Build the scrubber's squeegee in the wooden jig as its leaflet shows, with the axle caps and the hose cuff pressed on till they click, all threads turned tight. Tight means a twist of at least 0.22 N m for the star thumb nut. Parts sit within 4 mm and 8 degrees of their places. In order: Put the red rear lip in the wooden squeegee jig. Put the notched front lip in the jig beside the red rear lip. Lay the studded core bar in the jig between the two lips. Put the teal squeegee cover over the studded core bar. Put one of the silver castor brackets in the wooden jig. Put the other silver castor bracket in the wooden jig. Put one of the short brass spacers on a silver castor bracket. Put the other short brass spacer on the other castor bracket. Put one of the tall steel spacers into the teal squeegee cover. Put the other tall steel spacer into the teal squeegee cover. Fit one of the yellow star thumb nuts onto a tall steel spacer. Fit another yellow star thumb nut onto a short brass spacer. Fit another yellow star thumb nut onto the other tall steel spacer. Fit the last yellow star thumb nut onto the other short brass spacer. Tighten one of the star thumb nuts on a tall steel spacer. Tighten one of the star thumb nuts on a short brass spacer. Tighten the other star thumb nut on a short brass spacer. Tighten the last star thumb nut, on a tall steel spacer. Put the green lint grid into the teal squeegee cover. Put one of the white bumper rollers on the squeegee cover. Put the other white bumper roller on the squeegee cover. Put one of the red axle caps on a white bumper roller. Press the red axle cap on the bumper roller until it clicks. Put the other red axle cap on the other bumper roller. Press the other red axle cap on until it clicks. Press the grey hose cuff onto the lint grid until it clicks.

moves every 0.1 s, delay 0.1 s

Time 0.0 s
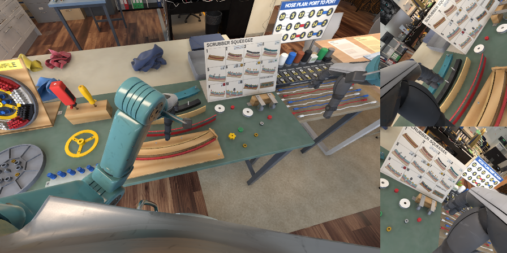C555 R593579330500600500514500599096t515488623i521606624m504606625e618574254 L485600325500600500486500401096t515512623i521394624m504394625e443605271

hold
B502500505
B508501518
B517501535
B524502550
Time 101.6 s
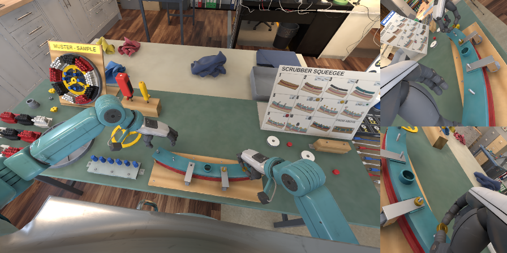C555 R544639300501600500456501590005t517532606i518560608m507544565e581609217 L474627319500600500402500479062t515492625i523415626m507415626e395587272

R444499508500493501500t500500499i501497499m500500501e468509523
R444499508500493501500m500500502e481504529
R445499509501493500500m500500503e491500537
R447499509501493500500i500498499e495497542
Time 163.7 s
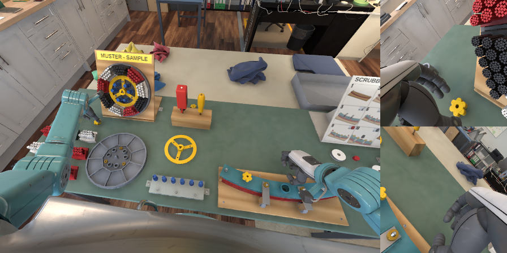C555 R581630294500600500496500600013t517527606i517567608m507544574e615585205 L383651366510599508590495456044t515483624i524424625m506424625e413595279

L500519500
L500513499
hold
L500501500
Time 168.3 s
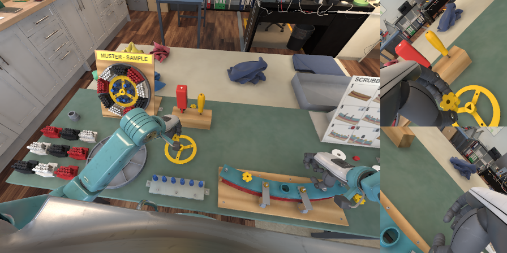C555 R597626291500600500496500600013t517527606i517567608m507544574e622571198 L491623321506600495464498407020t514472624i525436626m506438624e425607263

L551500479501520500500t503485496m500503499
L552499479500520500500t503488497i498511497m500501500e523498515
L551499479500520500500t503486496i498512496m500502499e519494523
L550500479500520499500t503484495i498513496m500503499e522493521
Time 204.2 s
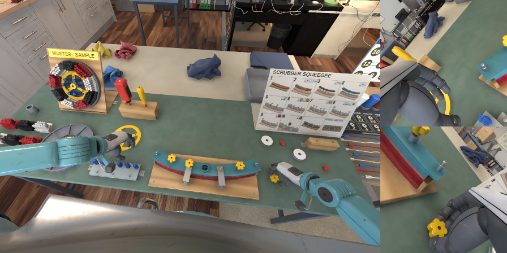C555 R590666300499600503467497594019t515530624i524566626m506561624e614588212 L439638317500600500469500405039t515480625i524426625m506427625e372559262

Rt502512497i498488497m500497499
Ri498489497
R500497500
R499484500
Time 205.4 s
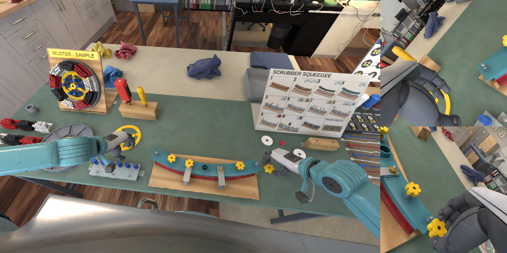C555 R568638302499600503456496590019t515529624i524565626m506561624e613590216 L439638317500600500469500405039t515480625i524426625m506427625e372559262

R443498505500489500500
R443501505500488501500
R445503505500488501500
R454507504500492500500t502514496i498488496m500498499
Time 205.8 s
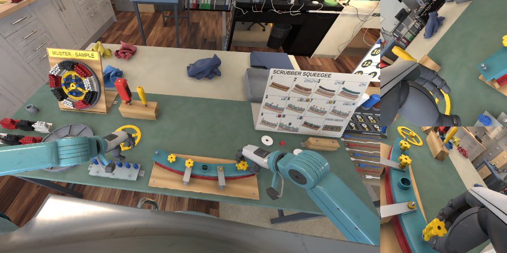C555 R544638304498600503441496581020t516529624i524566626m506561625e600600227 L439638317500600500469500405039t515480625i524426625m506427625e372559262

R465508503t502516495i498487496m500497499
R481506502t502514496i498488496m500498499
Rt502513497m500499500
hold
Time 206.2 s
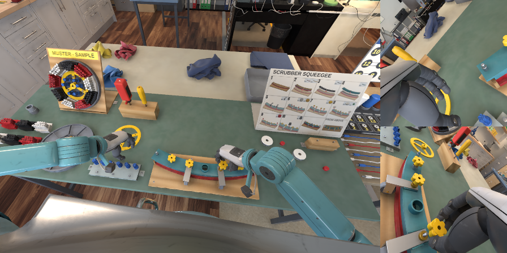C555 R532640305498600503438497578020t516529624i524566626m506561624e594604230 L439638317500600500469500405039t515480625i524426625m506427625e372559262

hold
R500505500
R500510500500500501500
R500511500
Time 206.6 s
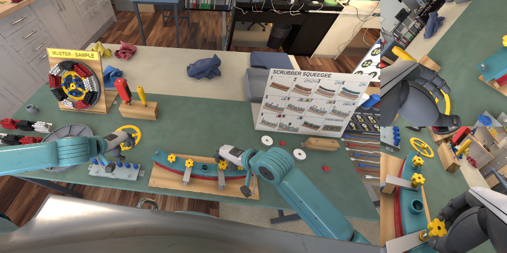C555 R532642305498600503438496578020t516528624i524565626m506561625e593604229 L439638317500600500469500405039t515480625i524426625m506427625e372559262

R500508500
R500505501
hold
R499501501
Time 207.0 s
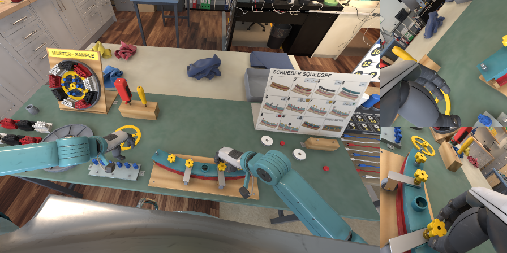C555 R532645305497600503438496578020t516528624i524565626m506561625e593604229 L439638317500600500469500405039t515480625i524426625m506427625e372559262

R499501500
R499501499
R500501498
R501500499
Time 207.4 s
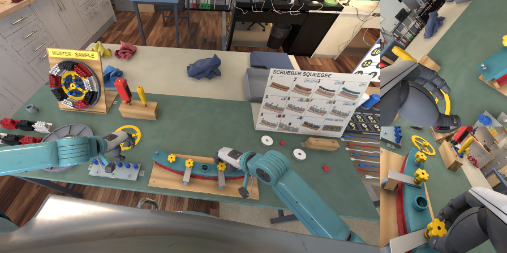C555 R532645305497600503438496578020t515528624i524565626m506561625e593604229 L439638317500600500469500405039t515480625i524426625m506427625e372559262

R502501500
Rt502515495i498487496m500498499
R500501500t501513496i498488496m500499499
R500503500t501514496m500498499
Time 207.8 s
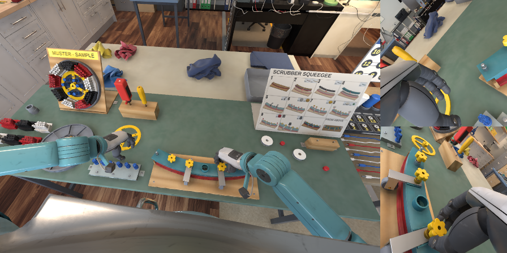C555 R532646305497600503438496578020t515529624i524566626m506561625e593604229 L439638317500600500469500405039t515480625i524426625m506427625e372559262

R500503500t502512497m500499500
R500502500i498488497
hold
hold
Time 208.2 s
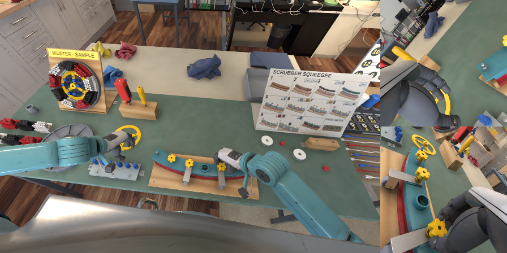C555 R532647305497600503438496578021t515528624i525567626m506562625e593604229 L439638317500600500469500405039t515480625i524426625m506427625e372559262

Rt501510498i499491498
Rt500503499i500497499
Rt500499500i500501500m500501500
Rt500499500m500502500
Rt500498500i499502500m500503500
Rt500498500i499502500m500503500
Rt500494500i500505499m500508500
Rt500494500i500506499m500511500
Ri500504500m500508501
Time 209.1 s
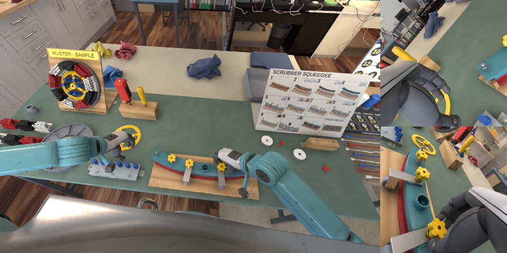C555 R532647305497600503438496578034t515522624i524572625m506571625e593604229 L439638317500600500469500405039t515480625i524426625m506427625e372559262

Ri500501500m501503500
Rm501500500
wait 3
Le500504496
Le501509491
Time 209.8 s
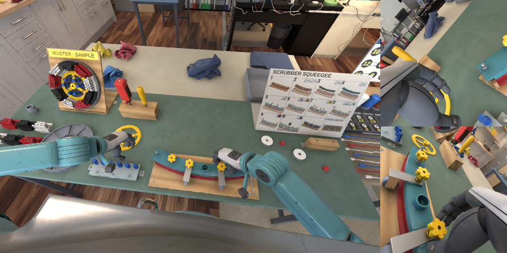C555 R532647305497600503438496578038t515520624i524573625m507574625e593604229 L439638317500600500469500405039t515480625i524426625m506427625e372559262

Le502513488
Le502514486
Le503516485
Le504518484
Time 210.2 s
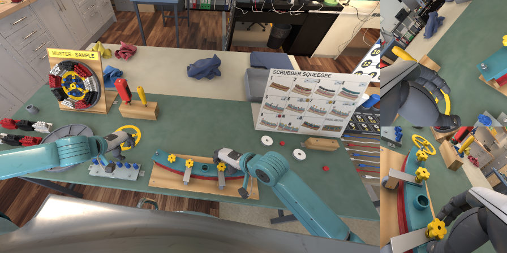C555 R532647305497600503438496578038t515520624i524573625m507574625e593604229 L439638317500600500469500405039t515480625i524426625m506427625e373565256

Le506520482
Le509523480
Le511525478
Le514528476
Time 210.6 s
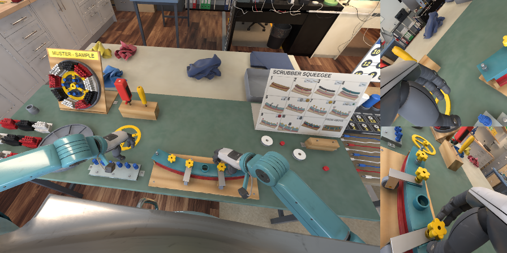C555 R532647305497600503438496578038t515520624i524573625m507574625e593604229 L439638317500600500469500405039t515480625i524426625m506427625e376575248

Le518529475
Le523530475
Le527531476
Le531532477
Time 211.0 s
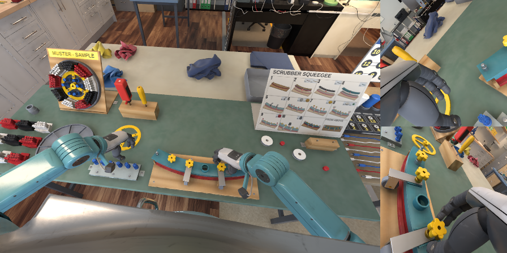C555 R532647305497600503438496578038t515520624i524573625m507574625e593604229 L439638317500600500469500405039t515480625i524426625m506427625e385587237

Le535531479
L500500500e539529481
Le542527484
Le545525487
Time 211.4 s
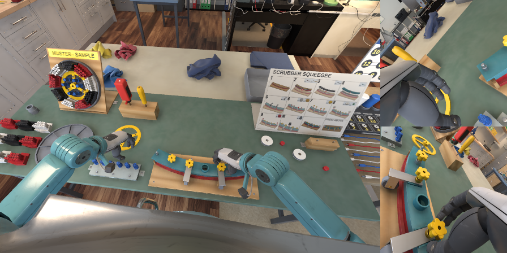C555 R532647305497600503438496578038t515520624i524573625m507574625e593604229 L439638317501600500469500405039t515480625i524426625m506427625e401600229

Le548523491
Le550520494
L500500500e552516498
Le553513501
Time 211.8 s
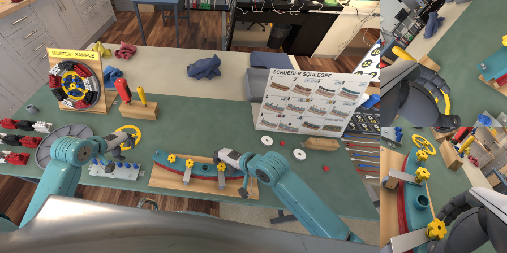C555 R532647305497600503438496578038t515520624i524573625m507574625e593604229 L439638317501600500469501405039t515480625i524426625m506427625e422608226

Le540508503
hold
L500500500
hold
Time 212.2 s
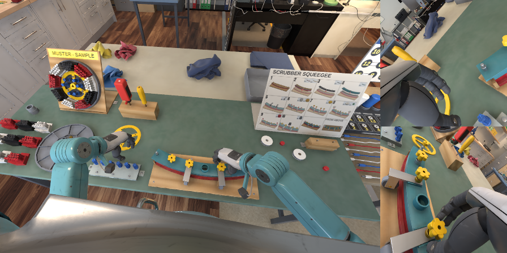C555 R532647305497600503438496578038t515520624i524573625m507574625e593604229 L438638317500600500469500405039t515480625i524426625m506427625e432610226

hold
hold
Le483497499
Le464493498
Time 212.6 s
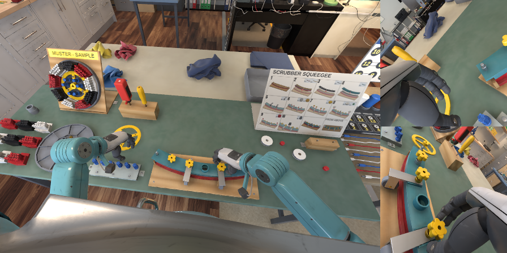C555 R532647305497600503438496578038t515520624i524573625m507574625e593604229 L439638317500600500469500405039t515480625i524426625m506427625e430610226

Le455489500
Le454486502
L500500500e455484505
Le456481507
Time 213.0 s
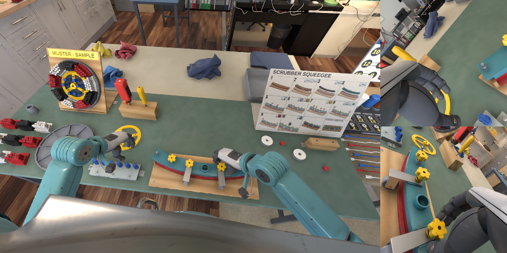C555 R532647305497600503438496578038t515520624i524573625m507574625e593604229 L439638317500600500469500405039t515480625i524426625m506427625e411604227

Le458479510
Le461477512
L500500500e464476515
Le466474517
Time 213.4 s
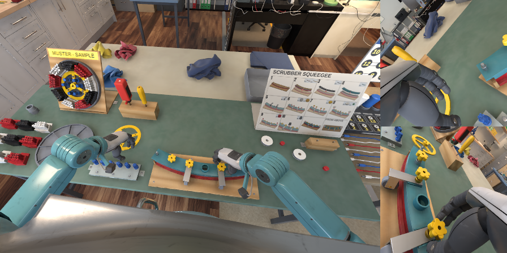C555 R532647305497600503438496578038t515520624i524573625m507574625e593604229 L439638317500600500469500405039t515480625i524426625m506427625e394595232

Le469473519
Le472473520
R500496500 L502500500500498500500e481480518
R500484500 L509501499500494500500e500501508
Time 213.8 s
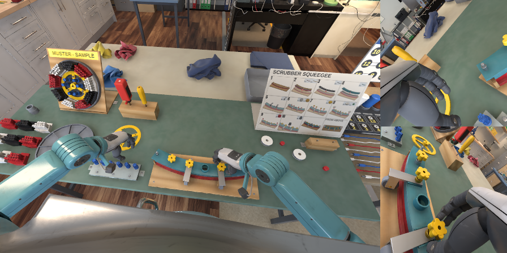C555 R532646305497600503438496578038t515520624i524573625m507574625e593604229 L439638317500600500470500405039t515480625i524426625m506427625e383585240

R500477500500496500500 L518501498500488499500e521522498
R500483499500485500500 L526502498501483499500
R500492499500473500500 L531502498501479500500
R500498500499467500500e518485528 L534502497501477501500
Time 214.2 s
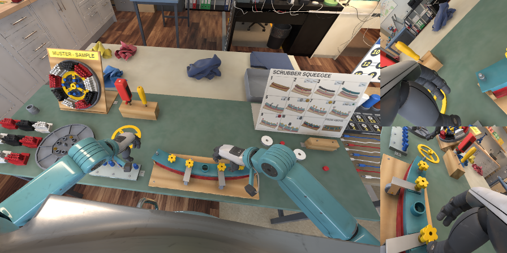C555 R532639305497600503423496563038t515520624i524573625m507574625e599600235 L449639316501600501493501400039t515480625i524426625m506427625e396597238

R500500500499465500500 L534502497501476501500
R499501500500465500500 L534502497501476500500
R500501500500465500500 L534502496501477500500
R500501500500464500500 L535502497500477501500e553514508
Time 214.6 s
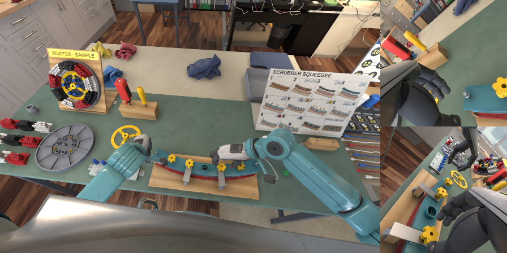C555 R532639305497600501402497517038t515520624i524573625m507574625e602595248 L463640315500600502528502404039t515480625i524426625m506427625e422609237

R499501500500464500500 L534502497500477501500e550509511
R499501500500465500500 L532502498501477501500e549505508
R499502499500465500500 L529501497501480500500
R499502499500466500500 L524501497501484500500
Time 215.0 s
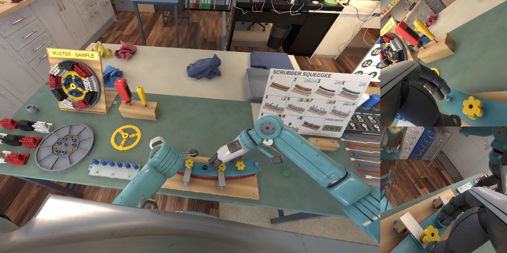C555 R531640304497600499406497465038t515520624i524573625m507574625e597591260 L477640314498600503558503418039t515480625i524426625m506427625e443612241

R499502500500471500500 L517501498500489501500e521499508
R500501500500483500500 L508500499500494501500e507499508
R500500500 L502500500e501500504
hold
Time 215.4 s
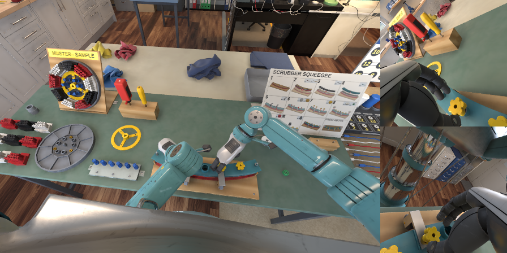C555 R531641304497600498419496441038t515520624i524573625m507574625e593590267 L482641313497600503566504425039t515480625i524426625m506427625e448612243

hold
R500505501500500499500 L500504501500501499500
R500509501500499499500 L500509501500502499500
R500511500500499500500 L500511500
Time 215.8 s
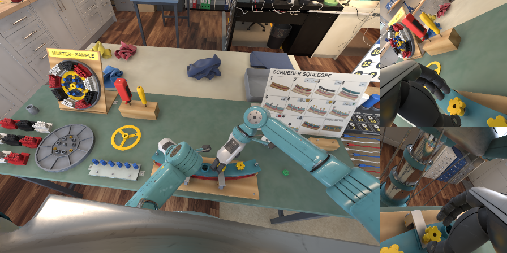C555 R531642304498600498420497441038t515520624i524573625m507574625e592590267 L482642313498600503565503424039t515480625i524426625m506427625e448612243

R500510500 L500511500
R501510500 L500509500
R500508500500499500500 L500508500
Re503494505
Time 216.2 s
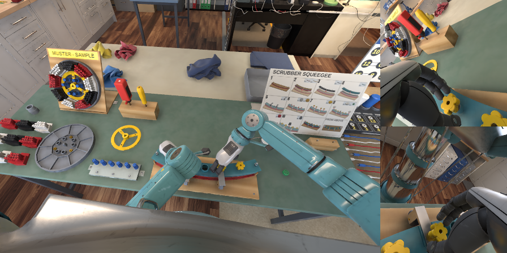C555 R531646304497600498420496440038t515520624i524573625m507574625e591591267 L482646313498600503565503424039t515480625i524426625m506427625e447612242

Re510485510
Re513480513
Re511479514
R500500500e510479514
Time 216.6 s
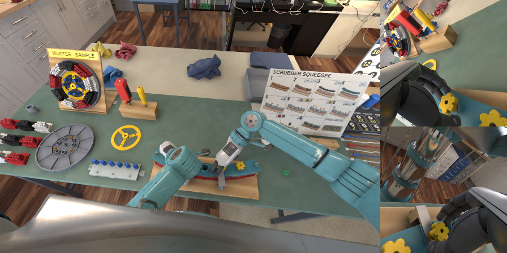C555 R531647304497600498420497440038t515520624i524573625m507574625e595583272 L482647313498600503565503424039t515480625i524426625m506427625e447612242

Re508479514
Re506479513
Rt500502500i500499500m500499500e504479513 L500500500t500498500i500501500m500501500
R501500500t500507500i500493500m500493500 Lt500492500i500506500m500507500
